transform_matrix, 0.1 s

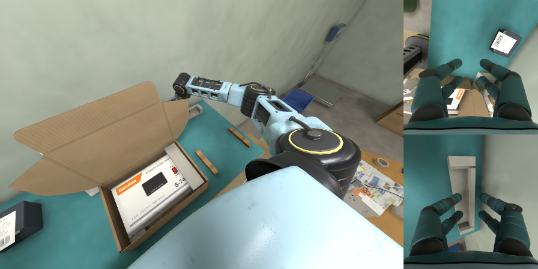R 634 -301 105, 37 -3 -93, 93 -5 37, 30, tips 19 -23 131, 19 23 131, -19 23 131, -19 -23 131. L 331 424 301, 17 0 -98, 93 34 16, 30, tips 19 23 131, 19 -23 131, -19 -23 131, -19 24 131. Base. Head -38 54. Camera 109 -45 641, 46 -37 -81, -62 -78 0
right matrix: 0.058 0.926 0.372 0.634 0.998 -0.052 -0.026 -0.301 -0.004 0.373 -0.928 0.105; gripper: 0.030; thumb: 0.019 -0.023 0.131; index: 0.019 0.023 0.131; middle: -0.019 0.023 0.131; ring: -0.019 -0.023 0.131
left matrix: -0.335 0.926 0.173 0.331 0.941 0.340 0.002 0.424 -0.056 0.163 -0.985 0.301; gripper: 0.030; thumb: 0.019 0.023 0.131; index: 0.019 -0.023 0.131; middle: -0.019 -0.023 0.131; ring: -0.019 0.024 0.131
base: 0.000 0.000 0.000
head: -0.670 0.942

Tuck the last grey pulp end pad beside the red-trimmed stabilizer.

right matrix: 0.054 0.926 0.373 0.633 0.999 -0.050 -0.020 -0.297 0.001 0.374 -0.927 0.103
left matrix: -0.335 0.926 0.174 0.331 0.941 0.339 0.003 0.424 -0.056 0.165 -0.985 0.301; index: 0.019 -0.023 0.130
